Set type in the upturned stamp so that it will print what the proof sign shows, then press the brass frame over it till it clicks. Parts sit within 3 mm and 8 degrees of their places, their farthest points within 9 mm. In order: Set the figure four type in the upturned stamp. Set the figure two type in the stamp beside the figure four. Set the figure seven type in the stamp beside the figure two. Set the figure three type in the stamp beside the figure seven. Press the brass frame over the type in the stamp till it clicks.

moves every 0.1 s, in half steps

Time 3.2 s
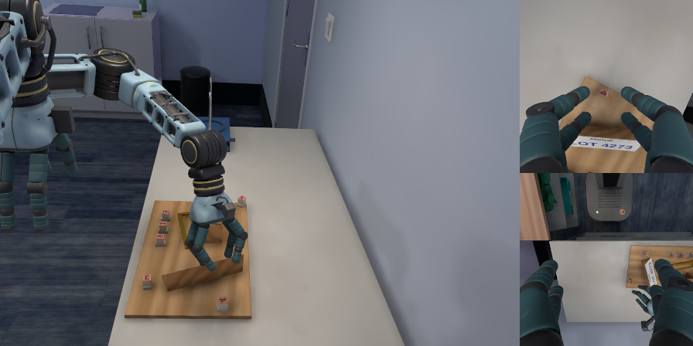C531 R435586370500600500492500600112t519434631i519566631m481566631r481434631e445545295 L493652410517591462411498455035t519525631i519474632m481474632r481526632e425583480

L527608455479558487500t500498499i500503499m500503499r500498499
L515594474486536492500t500494498i500507498m500507498r500493498
L505572487491520494500t500499500i500502500m500502500r500498500e510542470
L500544496
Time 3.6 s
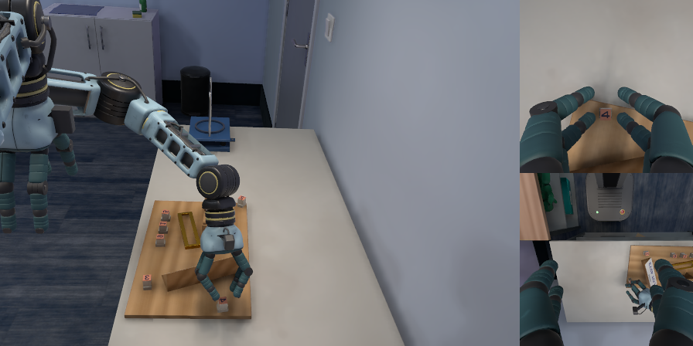C531 R435586370500600500492500600112t519434631i519566631m481566631r481434631e445545295 L496667405511587452403499475027t519522631i519478631m481478631r481522631e429594473

hold
hold
hold
hold
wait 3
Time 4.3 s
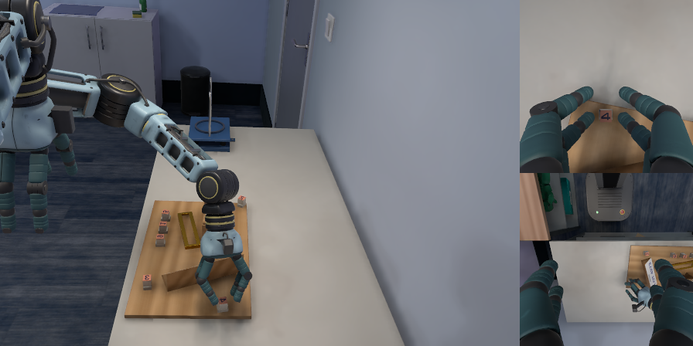C531 R435586370500600500492500600112t519434631i519566631m481566631r481434631e445545295 L496668405512587452403500476029t519523631i519477631m481477631r481523631e429595472

L496496498
hold
hold
hold
L498508499
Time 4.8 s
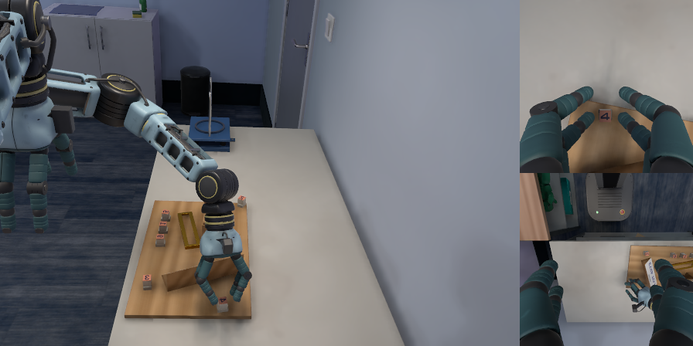C531 R435586370500600500492500600112t519434631i519566631m481566631r481434631e445545295 L496668405512587452403500476029t519523631i519477631m481477631r481523631e429595472

L500518500
L500528500500498500500
L498532499
L498528499
